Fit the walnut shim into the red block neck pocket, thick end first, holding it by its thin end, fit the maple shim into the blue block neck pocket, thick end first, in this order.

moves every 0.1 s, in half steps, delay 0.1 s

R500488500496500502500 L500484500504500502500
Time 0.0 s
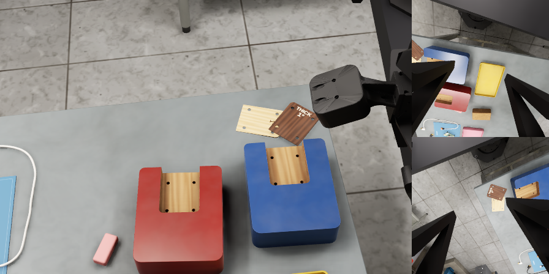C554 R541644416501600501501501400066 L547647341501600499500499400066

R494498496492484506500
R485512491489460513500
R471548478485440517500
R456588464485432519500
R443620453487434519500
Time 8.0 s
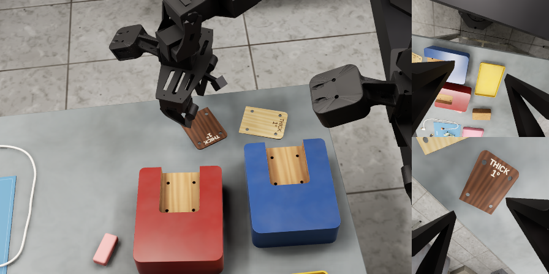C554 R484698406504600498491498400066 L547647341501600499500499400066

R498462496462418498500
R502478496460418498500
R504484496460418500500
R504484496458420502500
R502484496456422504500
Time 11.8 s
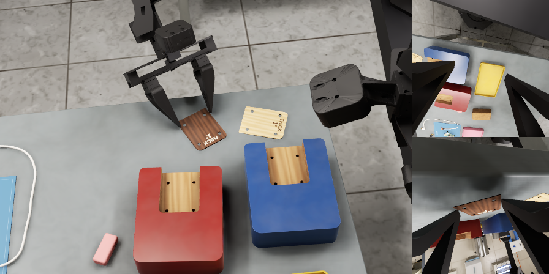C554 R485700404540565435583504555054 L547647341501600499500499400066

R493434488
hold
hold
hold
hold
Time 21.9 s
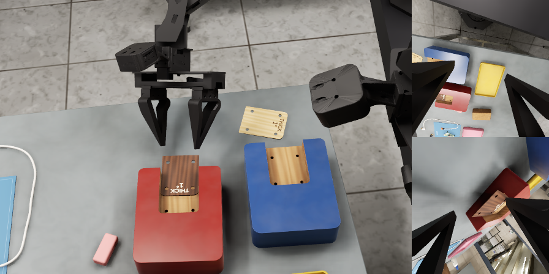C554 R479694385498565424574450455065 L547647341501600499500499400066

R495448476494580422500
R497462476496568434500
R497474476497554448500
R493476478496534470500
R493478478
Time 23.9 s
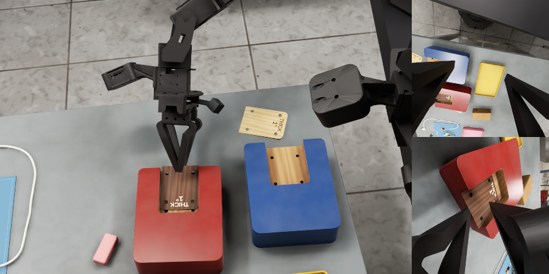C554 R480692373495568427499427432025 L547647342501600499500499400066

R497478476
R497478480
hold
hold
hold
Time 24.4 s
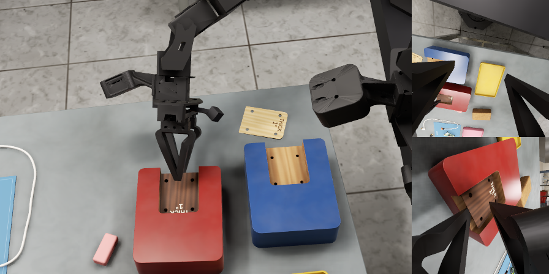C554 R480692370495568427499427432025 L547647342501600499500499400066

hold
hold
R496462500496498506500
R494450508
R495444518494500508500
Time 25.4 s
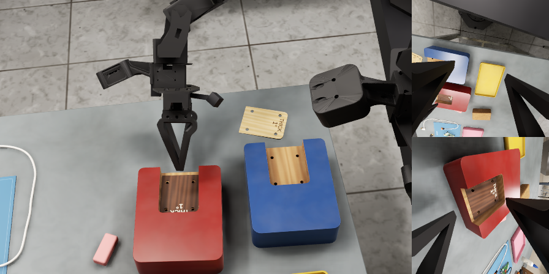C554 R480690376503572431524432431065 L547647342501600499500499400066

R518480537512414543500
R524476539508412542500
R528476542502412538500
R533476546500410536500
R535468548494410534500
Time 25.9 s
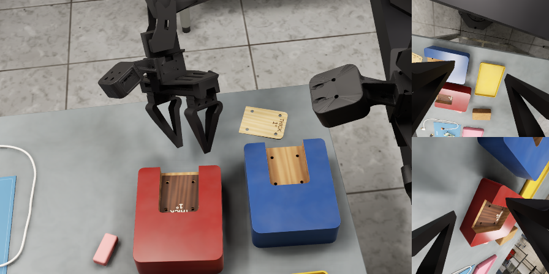C554 R486690383522579443577450461065 L547647341501600499500499400066

R539458548490410535500
R543458548486410531500
R545456548481410527500
R547466549479408521500
R545476548477408515500
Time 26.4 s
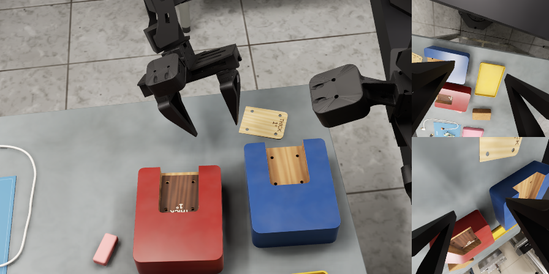C554 R496690393541581457591466523065 L547647341501600499500499400066

R543484546473410514500
R538490540468412510500
R534498536464412508500
R532502532462412502500
R528500527456414500500
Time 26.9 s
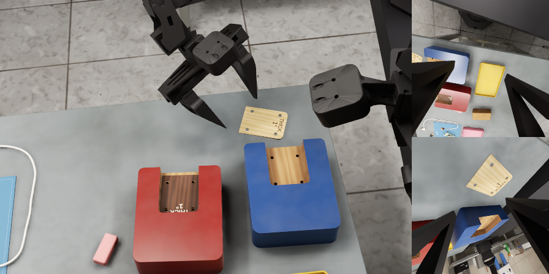C554 R504691401559576473558483580065 L547647341501600499500499400066

R523500519456420498500
R519502513462434496500
R514502505470452498500
R508498500480472499500
R504492496488486501500
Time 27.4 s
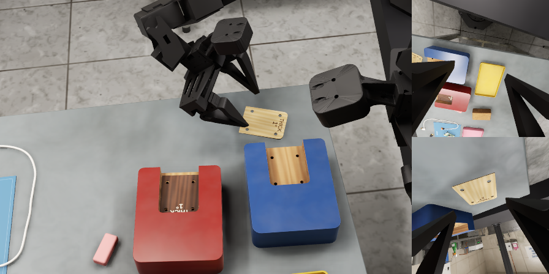C554 R508694404571568484518504598065 L547647342501600499500499400066

R500488496
hold
hold
R500494494498500504500
R500504494
R502514492500500504500
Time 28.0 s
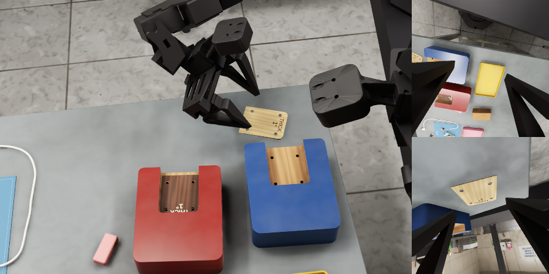C554 R508695404571568484517505598065 L547647342501600499500499400066

R506520492
R506522494
R504520494500500500500
R500518498502500500500
R498518500504502502500
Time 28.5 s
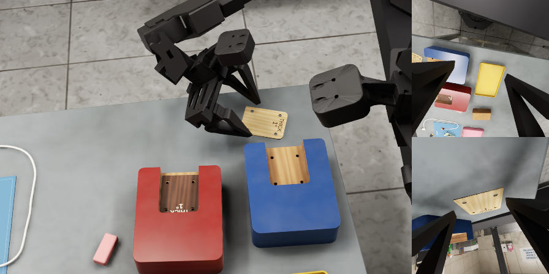C554 R509700404572568485517504598065 L547647342501600499500499400066

R498514500
R498514500506502502486
R498516500
hold
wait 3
R498510502
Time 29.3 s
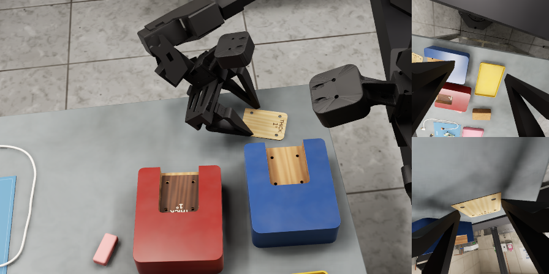C554 R509700403572568485517504598054 L547647341501600499500499400066

R496482498500500506500
R496454494496500508496
R494444494
R494440494
R494440492
R494446492
hold
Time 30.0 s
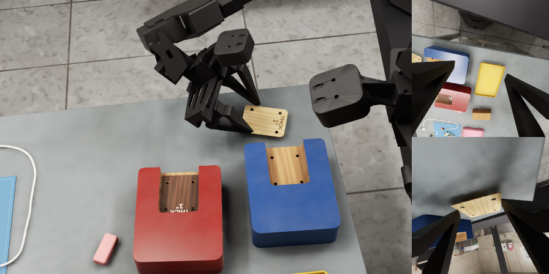C554 R509698404572568486517503598054 L547647341501600499500499400066

hold
R496446492492520508500
R498438494494540508500
R500434498494558508500
R502438504494564508500
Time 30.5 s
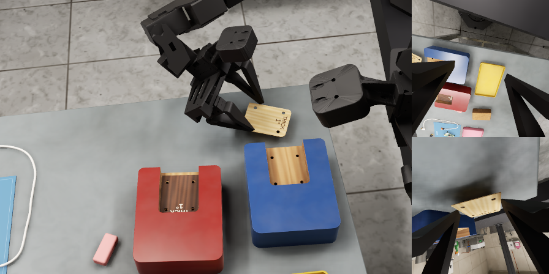C554 R510695403568569475532503595054 L547647341501600499500499400066

R504442502494564508500
R510446497494564508500
R514450495494564508500
R516456495494564506500
R516460495496564506500
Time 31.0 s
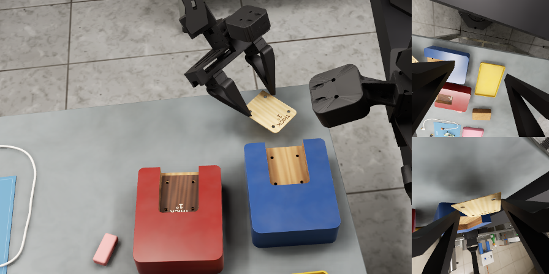C554 R513691403550570449570503572054 L547647341501600499500499400066

R516464493496564506500
R518468491496564506500
R517472487496564506500
R517476483496564506500
R515478481496562506500
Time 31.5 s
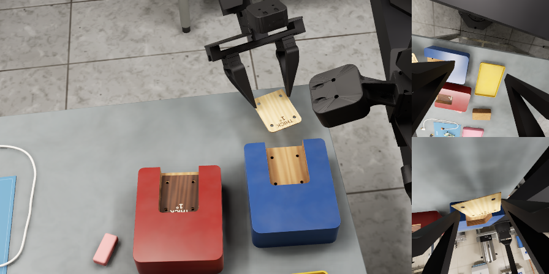C554 R516690403523571433594503535054 L547647341501600499500499400066

R509480479496550506500
R505480482496538506500
R501480486
hold
R498476492496506504500
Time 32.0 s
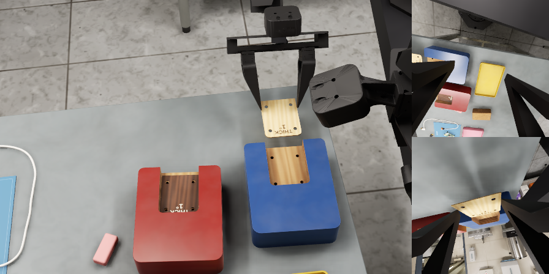C554 R518691400505571430599503511054 L547647342501600499500499400066

R496474494
hold
R498474494
R495482488
R493490482498500504500
R493494474
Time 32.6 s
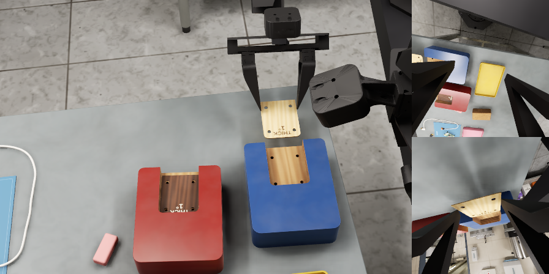C554 R518691400504571430599503510054 L547647341501600499500499400066

R492494466498500502500
R494492460
R493490454
R495488452498500504500
R495488452
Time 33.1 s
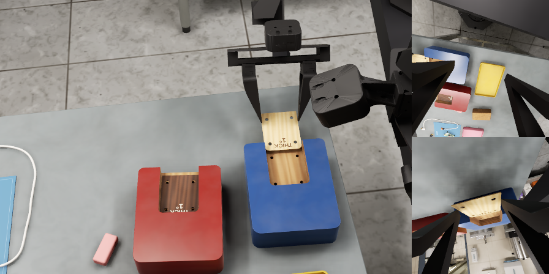C554 R518692393505572431600502510054 L547647342501600499500499400066

R496488458
R494490462
R492490470
R491490476
R491488482
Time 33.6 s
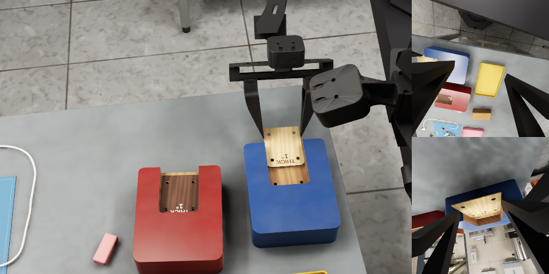C554 R518693388505572431599503510054 L547647342501600499500499400066

hold
hold
hold
R491484490496502502511
hold
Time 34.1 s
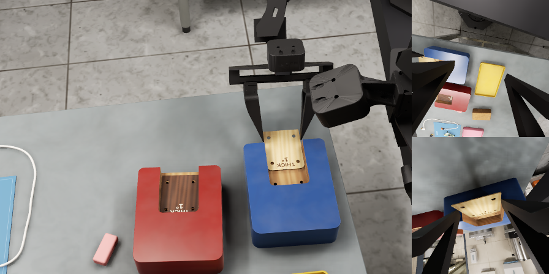C554 R518693387505572431599503510065 L547647341501600499500499400066

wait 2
R492484494
R495478510496504500500
R496472528496508494500
R494474542499522478500
R491470547500538460500
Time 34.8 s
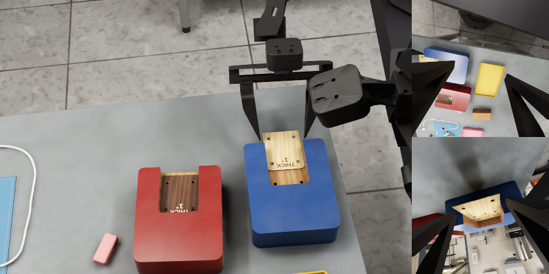C554 R518694390506572431600497506065 L547647341501600499500499400066

R490478533503556438500
R491486519506566422500
R494490504505574414500
R494492494505574412460
R491490488505572416500
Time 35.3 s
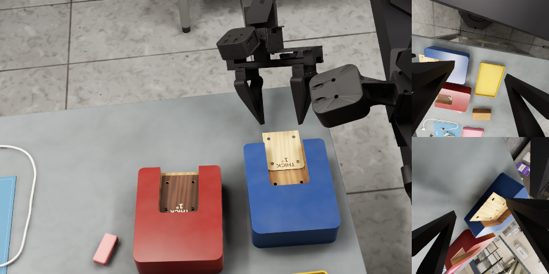C554 R518694395513571430575447460051 L547647342501600499500499400066

R491486482504568420500
R491484478502558432500
R495484476501546446500
R493484476500530468500
R493484476
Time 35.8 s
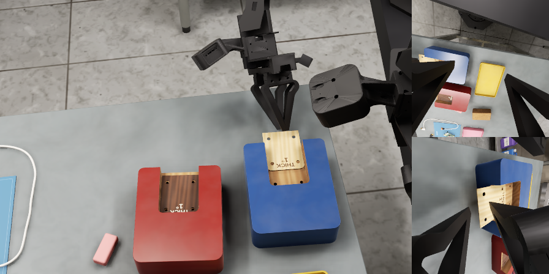C554 R518694392517566427522425437025 L547647342501600499500499400066

R493484478498506498500
hold
R491484488496502504500
hold
hold
R493486488
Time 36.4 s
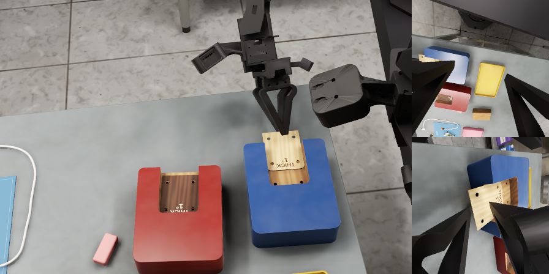C554 R518694391517566427518425436025 L547647341501600499500499400066

R495488484
R495484476498500504500
R496480470
R498474464
R498472462
R498474462
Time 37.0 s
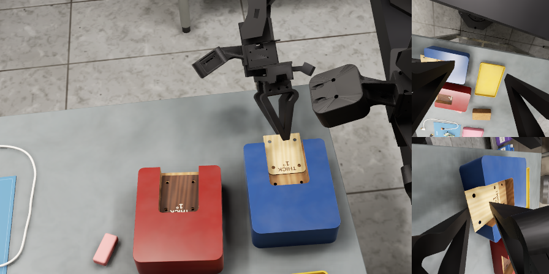C554 R519693387517566427518425436025 L547647342501600499500499400066

R496478464
R494482468
R492484472
R493486476
R493486480
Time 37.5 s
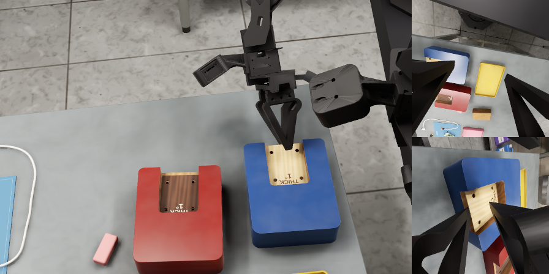C554 R519692382517567427518425436025 L547647342501600499500499400066

hold
hold
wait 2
R496476500496498504500
R499466510496498506500
R497462518
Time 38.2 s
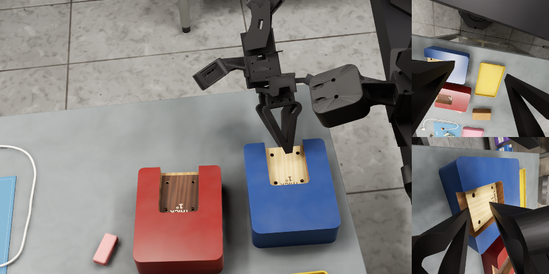C554 R519692381517567427518425436025 L547647342501600499500499400066

R496458528496500506540
R492448542494500506500
R493438556
R492420569
R492408575496502504500
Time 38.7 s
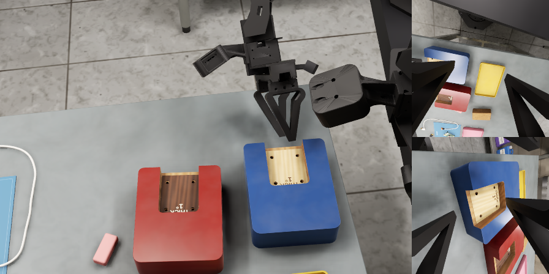C554 R519688388518566427519425436065 L547647342501600499500499400066

R494406564
R497418548
R500438528
hold
hold
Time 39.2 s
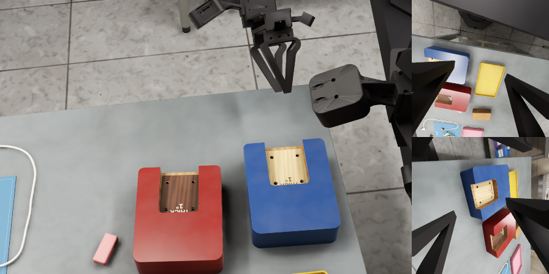C554 R518678398517566427518425436065 L547647341501600499500499400066

hold
R498474502496500506500
hold
hold
hold
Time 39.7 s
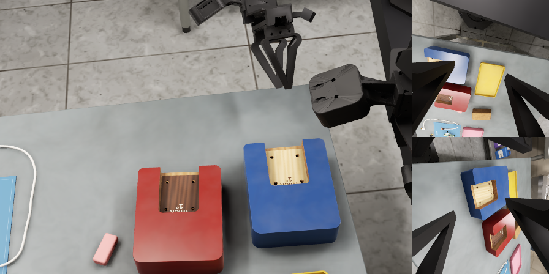C554 R518677399517566427518425436065 L547647342501600499500499400066

hold
hold
hold
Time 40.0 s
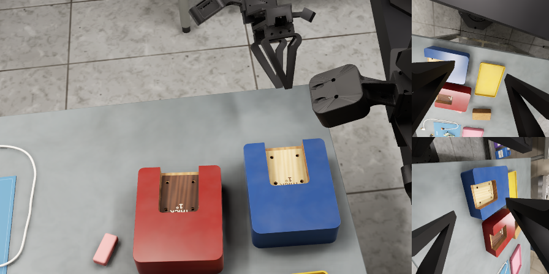C554 R518677399517566427518425436065 L547647342501600499500499400066

hold
hold
hold
hold
hold
hold
hold
hold
hold
hold
hold
hold
hold
hold
hold
hold
hold
hold
hold
hold
hold
hold
hold
hold
hold
hold
hold
hold
hold
hold
hold
hold
hold
hold
hold
hold
hold
hold
hold
hold
hold
hold
hold
hold
hold
hold
hold
hold
hold
hold
hold
hold
hold
hold
hold
hold
hold
R498474500
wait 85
done
